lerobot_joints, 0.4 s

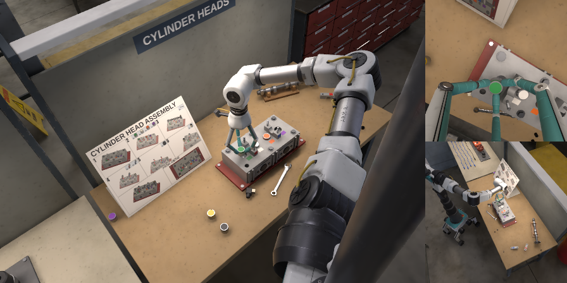R joints 35 103 -56 96 -81 69 -66, 339 -585 973, 0 0 -100, -48 -87 0, 25, tips 0 -20 199, 16 9 199, -16 9 199. Torso joints 439. Base. Camera 40 179 1952, 32 -58 -75, -92 -37 -10
{"j1.pos": 35.2, "j2.pos": 103.2, "j3.pos": -55.7, "j4.pos": 96.1, "j5.pos": -80.8, "j6.pos": 69.0, "j7.pos": -66.2, "grip.pos": 14, "thumb_x.pos": 0.0, "thumb_y.pos": -19.8, "thumb_z.pos": 198.7, "index_x.pos": 15.5, "index_y.pos": 8.8, "index_z.pos": 199.4, "middle_x.pos": -16.4, "middle_y.pos": 9.3, "middle_z.pos": 199.1, "t1.pos": 439.3, "forward.pos": 0.0, "left.pos": 0.0, "turn_left.pos": 0.0}

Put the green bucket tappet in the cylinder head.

{"j1.pos": 35.2, "j2.pos": 104.0, "j3.pos": -56.4, "j4.pos": 94.6, "j5.pos": -79.8, "j6.pos": 68.5, "j7.pos": -68.5, "grip.pos": 5, "thumb_x.pos": 0.0, "thumb_y.pos": -11.4, "thumb_z.pos": 196.5, "index_x.pos": 5.0, "index_y.pos": 1.8, "index_z.pos": 195.9, "middle_x.pos": -5.4, "middle_y.pos": 2.2, "middle_z.pos": 195.0, "t1.pos": 439.2, "forward.pos": -0.1, "left.pos": 0.0, "turn_left.pos": 0.0}
